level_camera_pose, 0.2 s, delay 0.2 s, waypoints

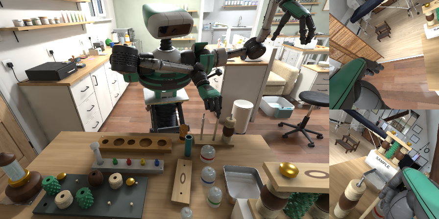R 214 373 574, 19 93 -32, 21 -36 -91, 0, tips 21 44 80, 17 52 126, 6 43 74, -10 40 66, -23 38 60. L 495 98 699, 0 100 0, -45 0 89, 96, tips 15 12 123, 21 -106 124, 4 -106 125, -13 -107 122, -28 -104 102. Base. Camera 530, -1 51 86, 100 2 0
R554593394519593468521464409000t500500500i500500500m500500500r500500500l500500500 L624525425500600500455500589096t500500500i500500500m500500500r500500500l500500500 B500500500

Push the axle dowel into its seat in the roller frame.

R553595394517594470522466408000t500501500i502490496r500499500 L624525425500600500456500590096
